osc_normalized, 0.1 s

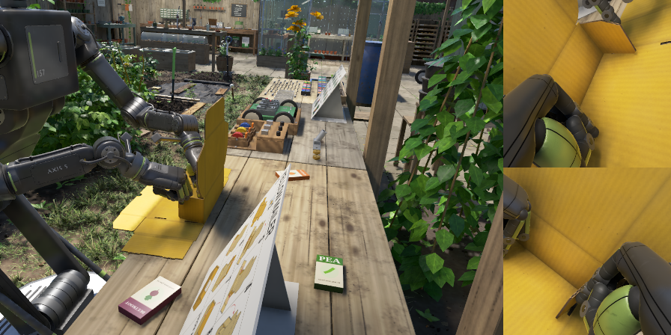R 507 -160 62, 22 26 -94, 93 22 28, 0, tips 21 44 80, 17 48 124, 6 44 74, -10 40 66, -23 39 60. L 524 -16 15, 12 -14 -98, -63 75 -18, 0, tips 21 -44 80, 17 -46 124, 7 -44 74, -10 -40 66, -23 -39 60. Base. Camera 763 -1017 514, -8 93 -37, 99 11 5

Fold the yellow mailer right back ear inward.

[0.032, 0.047, -0.007, -0.033, 0.083, -0.004, 1.00, 0.000, 0.000, 0.000, 0.000, 0.000, 0.000, 0.000, 0.000, 0.000, 0.000, 0.000, 0.000, 0.000, 0.000, 0.000, 0.000, 0.000, 0.000, 0.000, 0.000, 0.000, 0.99, 0.000, 0.000, 0.000, 0.000, 0.000, 0.000, 0.000, 0.000, 0.000, 0.000, 0.000, 0.000, 0.000, 0.000, 0.000, 0.000, 0.000, 0.000]
